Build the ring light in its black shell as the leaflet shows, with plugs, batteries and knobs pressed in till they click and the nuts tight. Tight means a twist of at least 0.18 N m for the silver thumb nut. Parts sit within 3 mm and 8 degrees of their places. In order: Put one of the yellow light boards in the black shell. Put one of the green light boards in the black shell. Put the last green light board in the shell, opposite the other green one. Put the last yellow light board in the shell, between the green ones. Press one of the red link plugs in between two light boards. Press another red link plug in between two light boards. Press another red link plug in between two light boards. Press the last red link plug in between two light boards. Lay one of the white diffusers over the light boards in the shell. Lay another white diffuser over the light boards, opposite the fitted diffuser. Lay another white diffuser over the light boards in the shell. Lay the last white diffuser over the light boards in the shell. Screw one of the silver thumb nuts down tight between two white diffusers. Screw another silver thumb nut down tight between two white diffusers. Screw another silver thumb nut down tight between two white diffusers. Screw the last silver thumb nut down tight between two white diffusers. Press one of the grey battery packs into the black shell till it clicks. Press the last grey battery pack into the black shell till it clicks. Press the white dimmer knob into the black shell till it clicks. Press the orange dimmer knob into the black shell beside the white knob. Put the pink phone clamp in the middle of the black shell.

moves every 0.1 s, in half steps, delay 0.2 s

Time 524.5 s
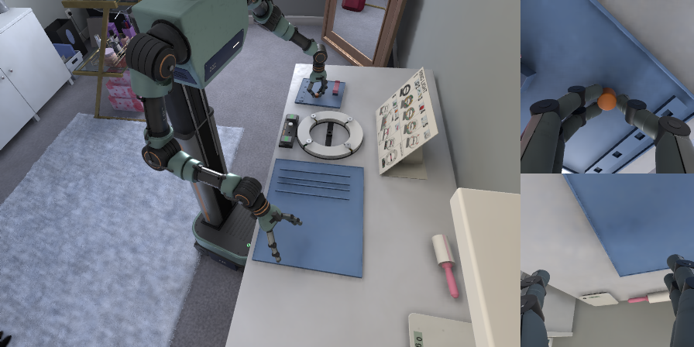C550 R500743379548583474548500588126t500425646i512574647m488574647e402683431 L553770607500600501406500467012t500517645i512487646m488487647e493659599

hold
L497492501
L497484501
L499468502
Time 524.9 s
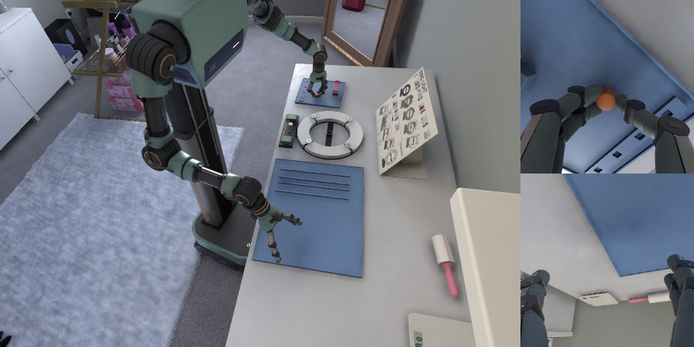C550 R500743379548583474548500588126t500425646i512574647m488574647e402683431 L553770607500600501406500467012t500516645i512486647m488487647e493659599

L500448500
L487444482498510499500
L465458447498530499500
L448476420500544500500
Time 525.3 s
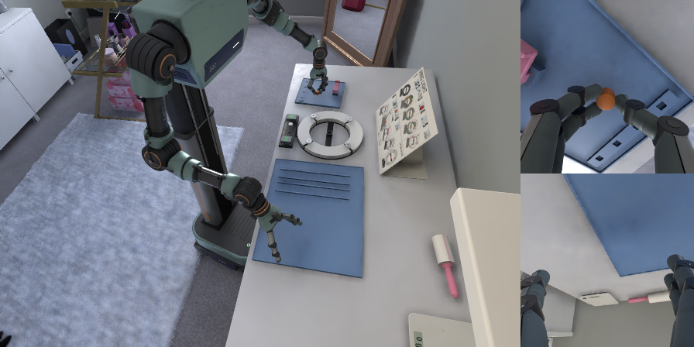C550 R500743379548583474548500588126t500425646i512574647m488574647e402683431 L553762607500600501405501468012t500516645i512486647m488487647e492650607

L436490400499552502500
L433498393499550502500
L432498391500544500500
L431498392500534500500
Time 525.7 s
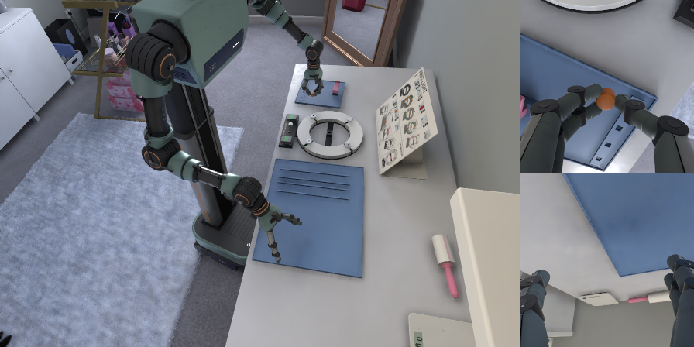C550 R500743379548583474548500588126t500425646i512574647m488574647e402683431 L541758589500600500400500500012t500516645i512486647m488487647e484648610

L430498394500524500500
L429498391500516500500
L430498390499508502500
L438498401
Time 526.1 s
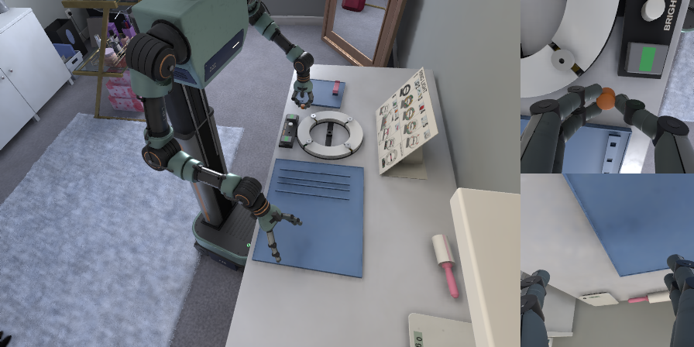C550 R500743379548583474548500588126t500425646i512574647m488574647e402683431 L529758568500600501402500522012t500516645i512486647m488487647e473655605

L447498412500498500500
L460500435500494500500
L468500453500494500500
L481500476
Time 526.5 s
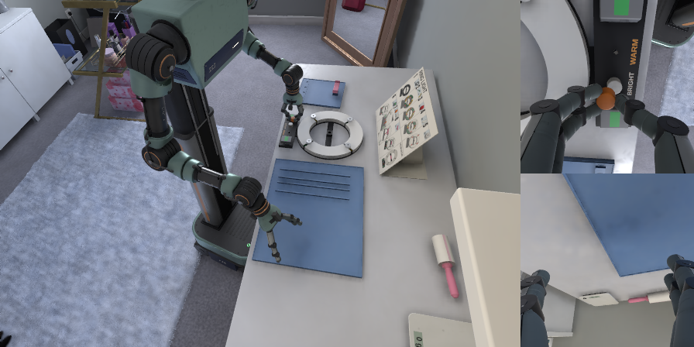C550 R500743379548583474548500588126t500425646i512574647m488574647e402683431 L515758547500600501403500525012t500516645i512486647m488487647e455668588

L490498490
L496498498
hold
hold
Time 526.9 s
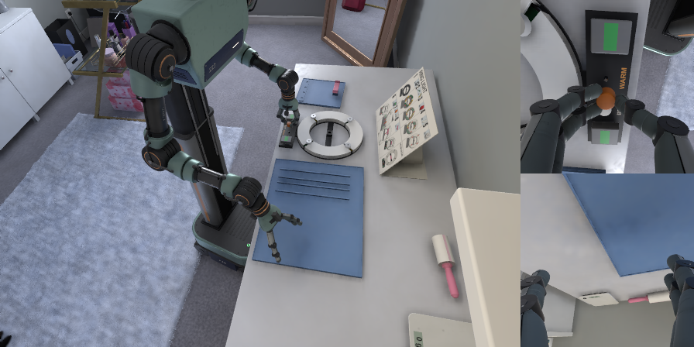C550 R500743379548583474548500588126t500425646i512574647m488574647e402683431 L511758540500600501403500523012t500516645i512486647m488487647e449671580

hold
L498504492499500497500
L496512486498500495500
L496522486500500496500
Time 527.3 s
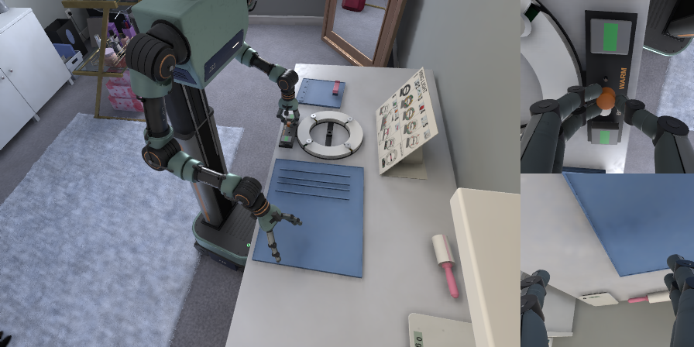C550 R500743379548583474548500588126t500425646i512574647m488574647e402683431 L511759540501600501403501523012t500516645i512486647m488487647e448671580

L495528493500500496500
L497522496
L498516499
hold
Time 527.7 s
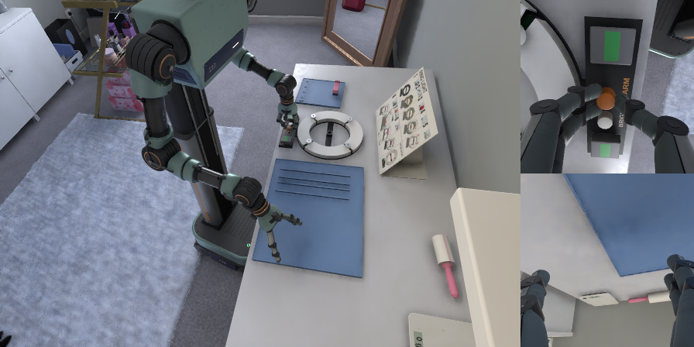C550 R500743379548583474548500588126t500425646i512574647m488574647e402683431 L511764538504600500403503523012t500516645i512486647m488487647e446672575

hold
hold
L498500499
L497504501
L497506501
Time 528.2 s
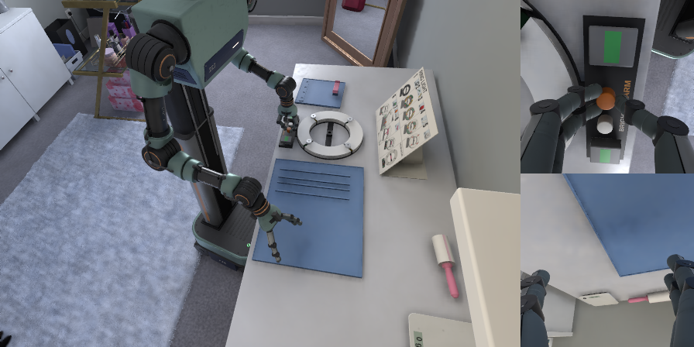C550 R500743379548583474548500588126t500425646i512574647m488574647e402683431 L511765538504600500403503523012t500516645i512486647m488487647e447673575

L498508499
L498510499
L497510501
L497508501
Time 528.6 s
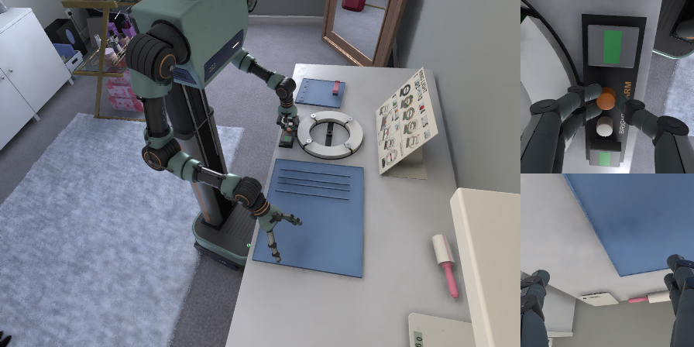C550 R500743379548583474548500588126t500425646i512574647m488574647e402683431 L511766538504600500403504523012t500516645i512486647m488487647e447673574

L498504499
L498502499
L498498499
L498494499
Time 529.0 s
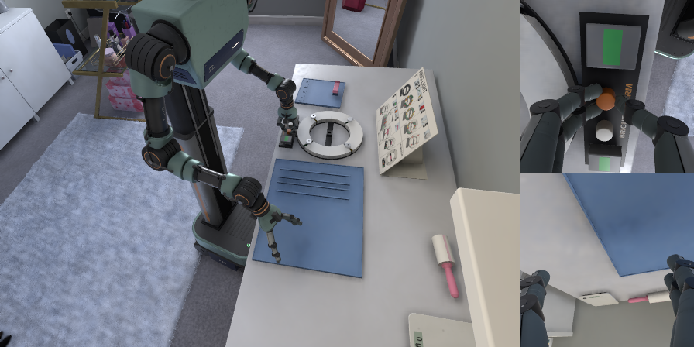C550 R500743379548583474548500588126t500425646i512574647m488574647e402683431 L511768538504600500403504523012t500516645i512486647m488487647e447674573

L498494499
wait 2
Lt500494498i500506498m500505498
Lt500499500i500501500m500501500
Lt500501500i500499500m500499500
Lt500502500i500497500m500497500
Lt500503499i500496499m500496499
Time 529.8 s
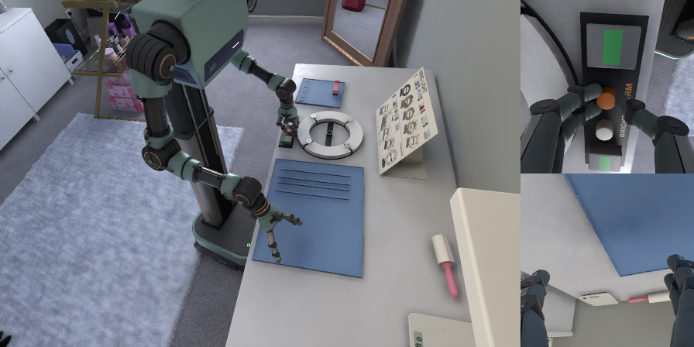C550 R500743379548583474548500588126t500425646i512574647m488574647e402683431 L511768538504600500403503523014t500517646i512485647m488486647e447673574

Lt500507499i500492499m500491499
Lm500493500
Lt500503500i500496500m500495500
hold
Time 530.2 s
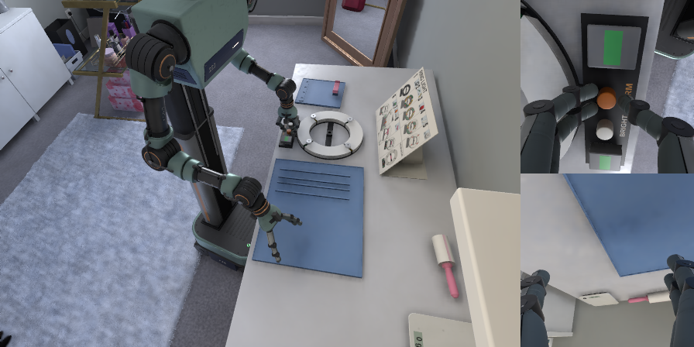C550 R500743379548583474548500588126t500425646i512574647m488574647e402683431 L511767538504600500403504523027t500523645i512479646m488479647e447673574

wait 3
L497494501
L497486501
L498472499
L498454499
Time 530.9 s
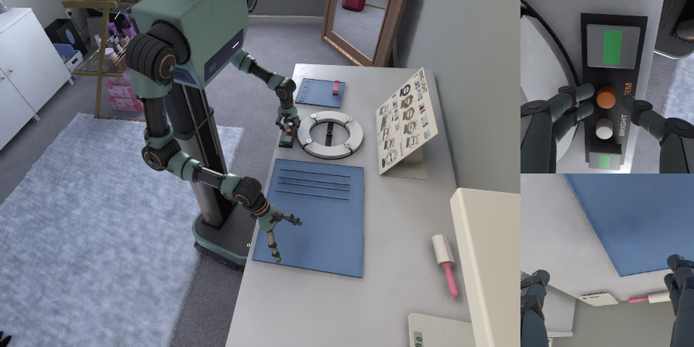C550 R500743379548583474548500588126t500425646i512574647m488574647e402683431 L511766538504600500403504523029t500524645i512478646m488477647e447673574

L510440507500496500500
L532432524499486502500
L560444541499474502500
L585468557499462502500
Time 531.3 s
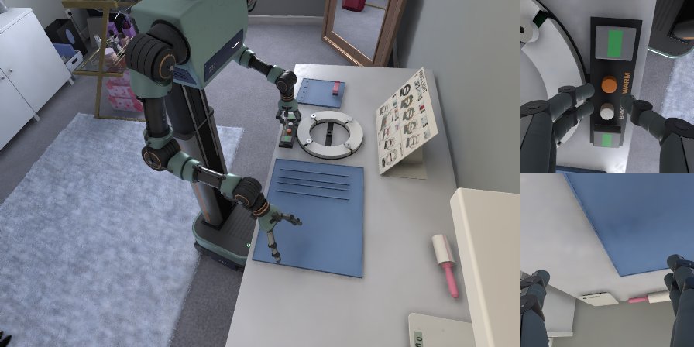C550 R500743379548583474548500588126t500425646i512574647m488574647e402683431 L514755540503600500402503518029t500524645i512478646m488477647e450670582

L596490566499452502500
L598498567499442502500
L596498566500434500500
L595496565500428500500
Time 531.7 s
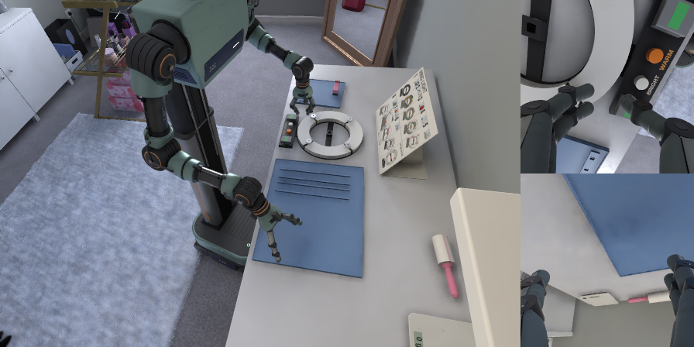C550 R500743379548583474548500588126t500425646i512574647m488574647e402683431 L531751552502600500401502489029t500524645i512478646m488477647e468665595

L599496569500420500500
L599498569500414500500
L593498564500416500500
L577498555498424499500
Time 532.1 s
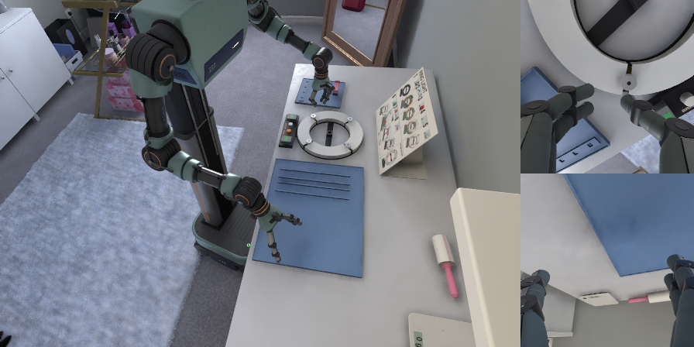C550 R500743379548583474548500588126t500425646i512574647m488574647e402683431 L555751568500600501427501432029t500524645i512478646m488477647e490659600

L557498542498440499500
L539498528501456498500
L523496517501474498500
hold
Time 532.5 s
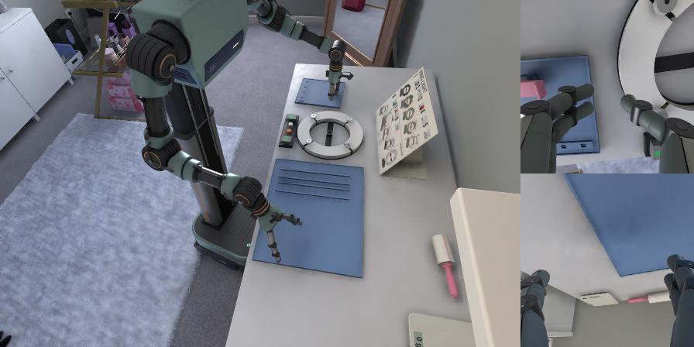C550 R500743379548583474548500588126t500425646i512574647m488574647e402683431 L569751578500600500466499406029t500524645i512478646m488477647e499660596

L499498502
hold
hold
B499503500
B496514500
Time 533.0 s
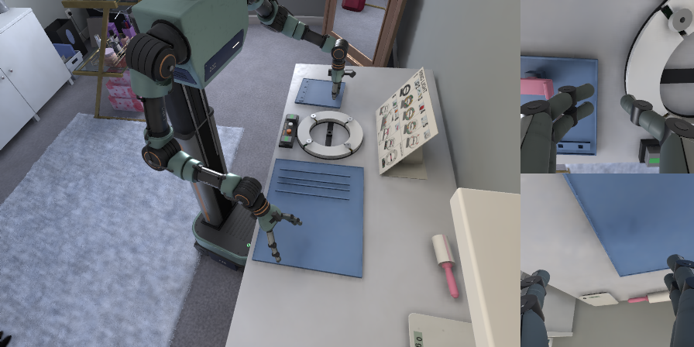C550 R500743379548583474548500588126t500425646i512574647m488574647e402683431 L571751579500600500470500405029t500524645i512478646m488477647e500660596

B492529500
B489543500
B487550500
B487550500
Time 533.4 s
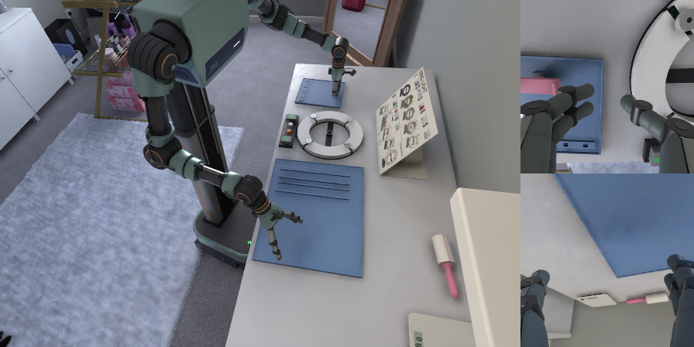C550 R502744386549584474548499588126t500425646i512574647m488574647e404683442 L572750585500600501470501405029t500524645i512478646m488477647e502659607

L500498500 B488545501
B492532501
B497516500
hold
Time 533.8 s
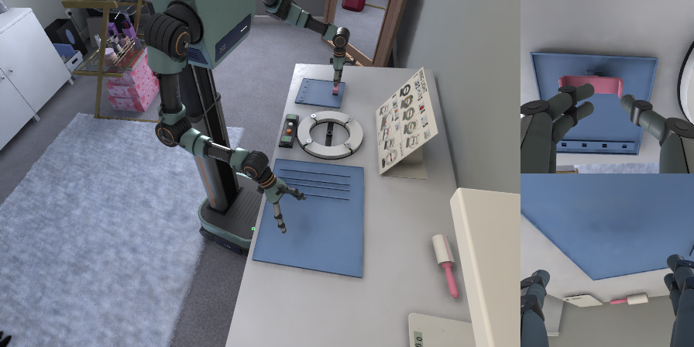C550 R507742409548583473548501588126t500425646i512574647m488574647e409683461 L578751609500600499470499405029t500524645i512478646m488477647e507660626

hold
hold
hold
hold
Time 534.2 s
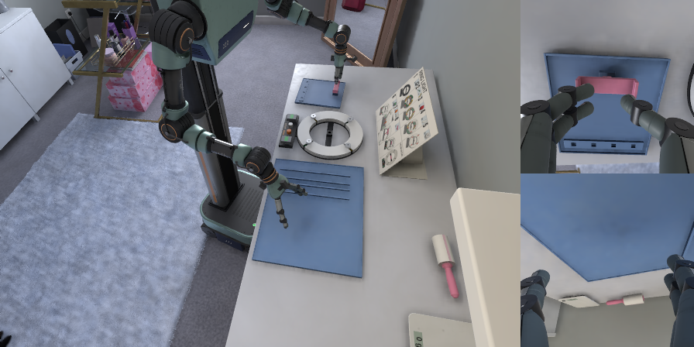C550 R508743409548583474548500588126t500425646i512574647m488574647e409683461 L578750609500600500470500405029t500524645i512478646m488477647e507660627

hold
hold
hold
hold
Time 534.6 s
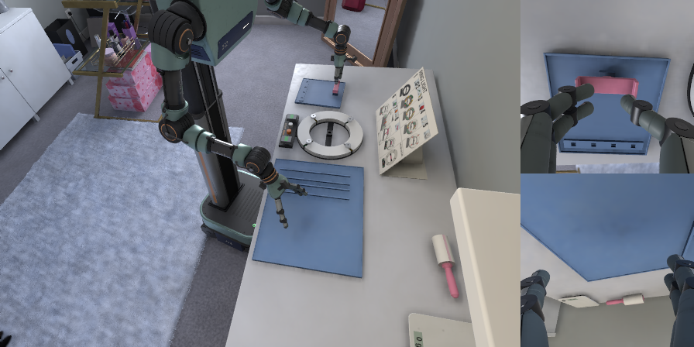C550 R508743410548583473548500588126t500425646i512574647m488574647e410683461 L578751610500600499470500405029t500524645i512478646m488477647e508660627

L496504498t500502500i500498500m500498500
L496512500t500510500i500489500m500490500
L497518501t500519500i500481500m500482500
L498522499t500524500i500475500m500476500
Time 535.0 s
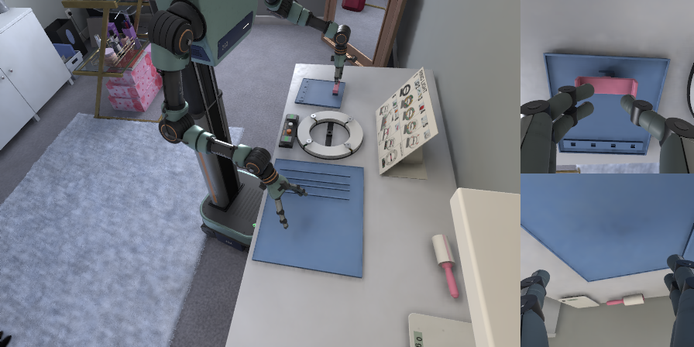C550 R508743410548583474548500588126t500425646i512574647m488574647e410683461 L578752609500600500470500405031t500525645i512477647m488476647e507661626

L498524499500498500500t500527500i500473500m500473500
L496524498t500520500i500480500m500480500
L498520499m500488499
L496518500
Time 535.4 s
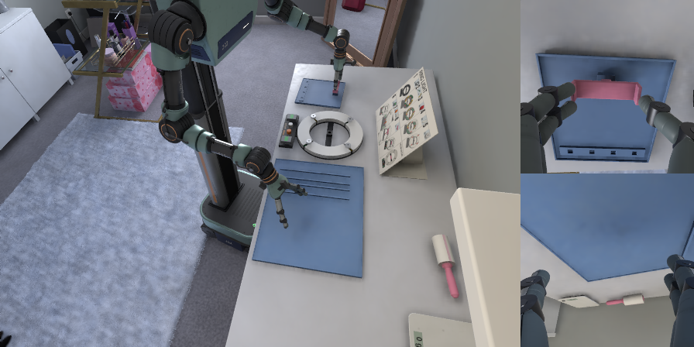C550 R508743410548583474548500588126t500425646i512574647m488574647e410683461 L578757609500600500471499404087t500553646i512448647m488449647e508664622

L497512501
L498506499
hold
hold
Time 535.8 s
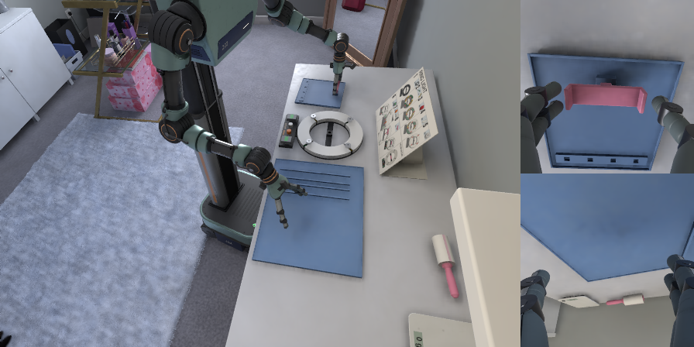C550 R508743410548583474548500588126t500425646i512574647m488574647e410683461 L578761609500600500471499404101t500560646i512442647m488441647e508665620

hold
L497498501
hold
L498498504
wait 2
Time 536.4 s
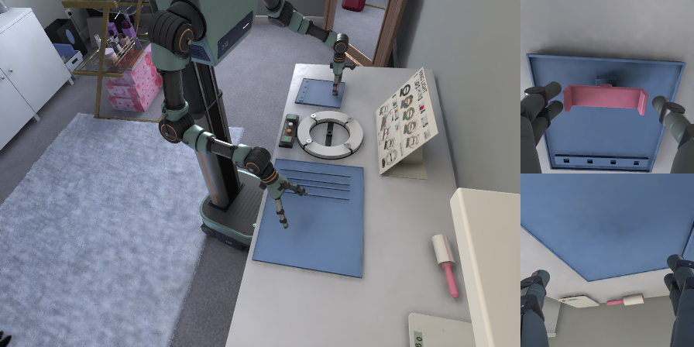C550 R508743410548583474548500588126t500425646i512574647m488574647e410683461 L578761610500600500471500404102t500560646i512441647m488441646e508666620

L498498499
hold
Lt500495500i500503500m500505500
Lt500494500i500504500
Lm500505500
Li500504500m500506500
Li500504500m500506500
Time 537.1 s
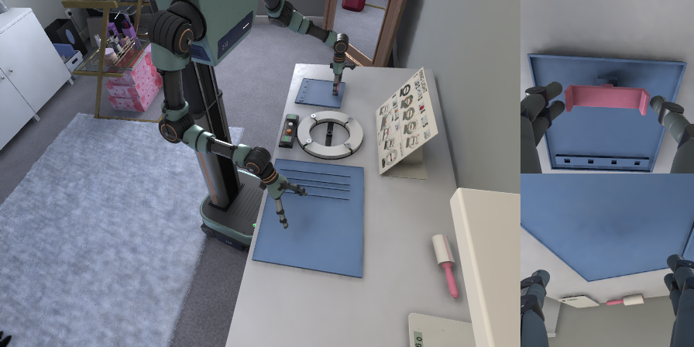C550 R508743410548583474548500588126t500425646i512574647m488574647e410683461 L578761610500600500471500404094t500556646i512444647m488445646e508666620

Lt500498500i500504500m500506500
Lt500497500i500504500m500506500
Lt500497500i500504500m500501500
Lt500501500i500504500
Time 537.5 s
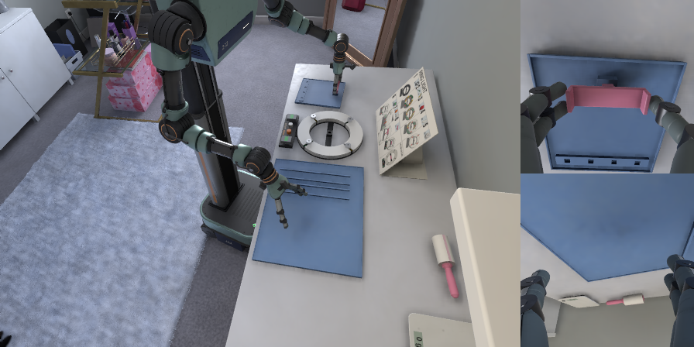C550 R508743410548583474548500588126t500425646i512574647m488574647e410683461 L578761610500600500471500404087t500554646i512448647m488450646e508666620

Li500504500
Lt500496500i500502500m500504500
Lt500488500i500507500m500509500
L498496499t500481500i500512500m500514500
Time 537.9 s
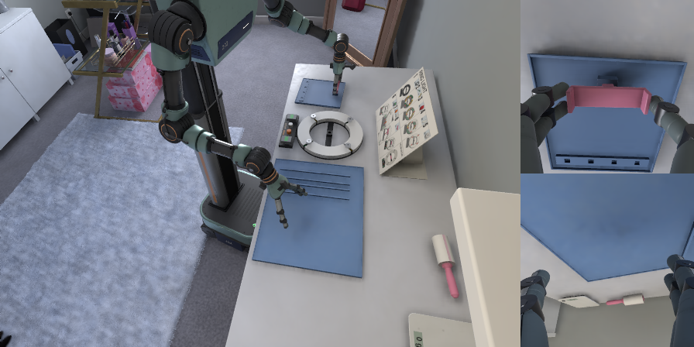C550 R508743410548583474548500588126t500425646i512574647m488574647e410683461 L578761610500600500471500404087t500554646i512451647m488450646e508666620

L498490499i500514500m500515500
L496480498t500482499i500515499m500517499
L497460494500502500500t500482499
L493446483
L485454449500506500500
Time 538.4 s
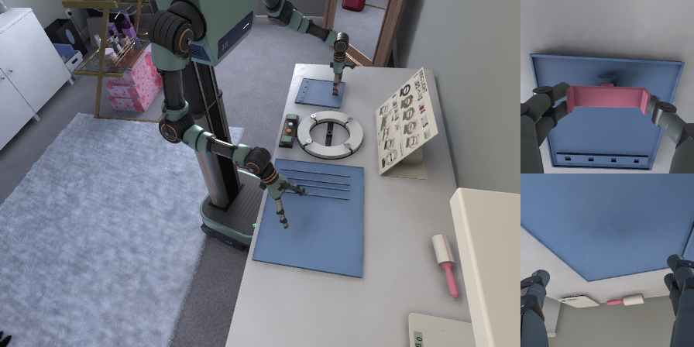C550 R508743410548583474548500588126t500425646i512574647m488574647e410683461 L578759610500600500471500404082t500552646i512452647m488452646e508665621

L477470412500510500500
L473484390500510500500
L470492382
L469498381
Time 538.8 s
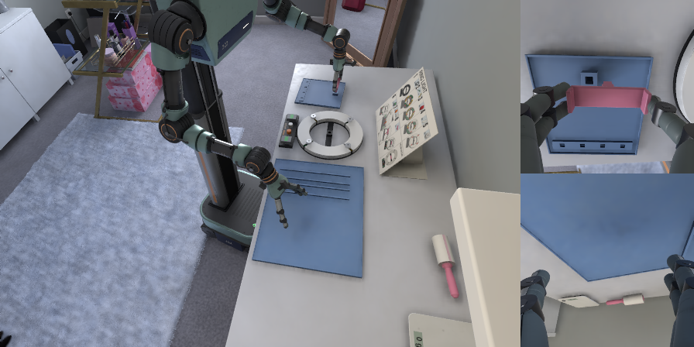C550 R508743410548583473548500588126t500425646i512574647m488574647e410683461 L575751599500600500466500406082t500552646i512452647m488452646e505664624

L467498380500498500500
L469498381500494500500
L470498384500490500500
L470498382500490500500
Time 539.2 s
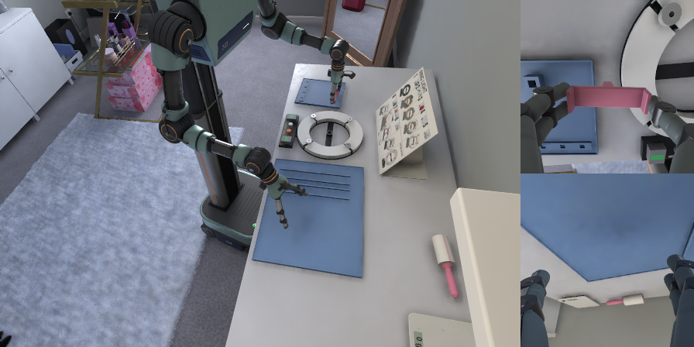C550 R508743410548583474548500588126t500425646i512574647m488574647e410683461 L569750573500600500465500407082t500552646i512452647m488452646e499676608

L471500385500488500500
L474500397500488500500
L477498417500490500500
L484498441
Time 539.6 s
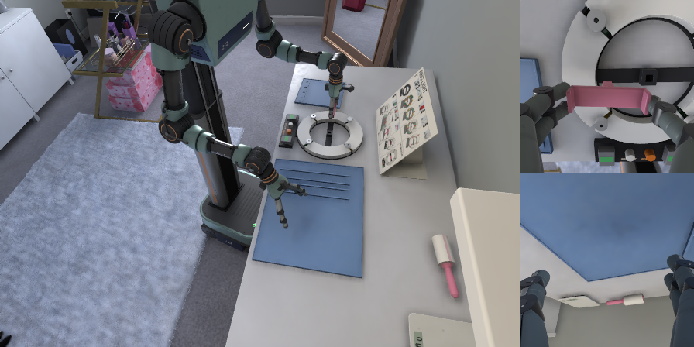C550 R508743410548583474548500588126t500425646i512574647m488574647e410683461 L562750545500600500473500404082t500552646i512452647m488452646e491685580

L489498462498496499500
L493498483
hold
hold
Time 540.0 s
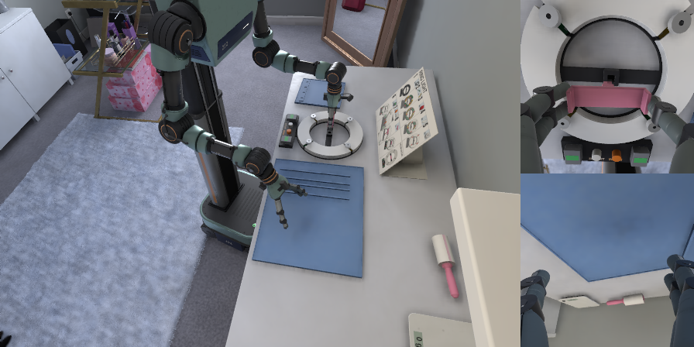C550 R508743410548583474548500588126t500425646i512574647m488574647e409683461 L559750533500600500478500403082t500552646i512452647m488452646e489685571

R499498502
hold
L499504502499500502500
L498512504498502504500
L500522504497502505500
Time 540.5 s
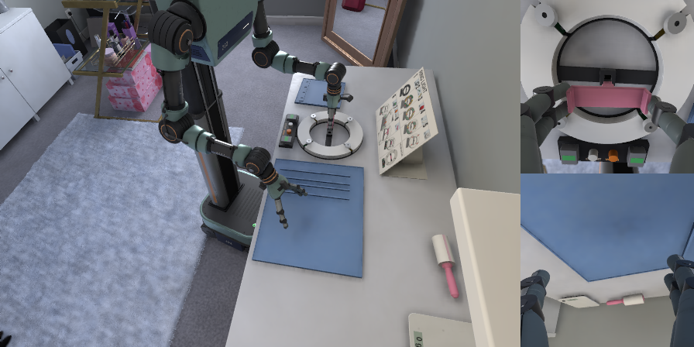C550 R508743410548583474548500588126t500425646i512574647m488574647e410683462 L559750533500600500478500403082t500552646i512452647m488452646e489685571

L501528503
L499528502497500501500
L497518501497500501500
L497510501
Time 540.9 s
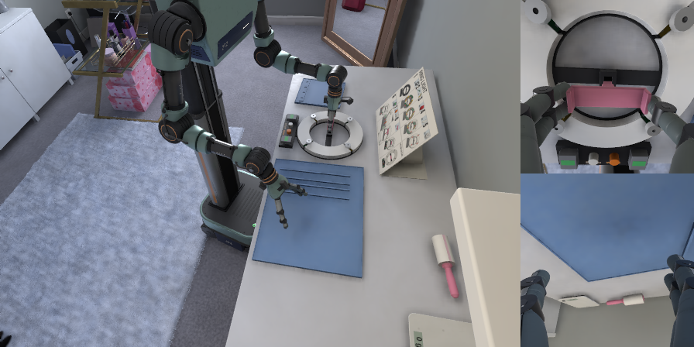C550 R508743410548583474548500588126t500425646i512574647m488574647e410683462 L559756533497600498477498403082t500552646i512452647m488452646e491685572

hold
hold
hold
L497500501
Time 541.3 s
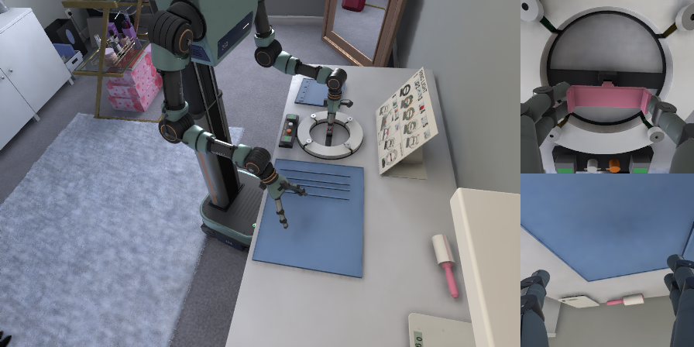C550 R508743410548583474548500588126t500425646i512574647m488574647e410683462 L559758533497600497477497403082t500552646i512452647m488452646e492685572

L497502501499500497500
L499506502
L499508502498500499500
L499510502
L499510502
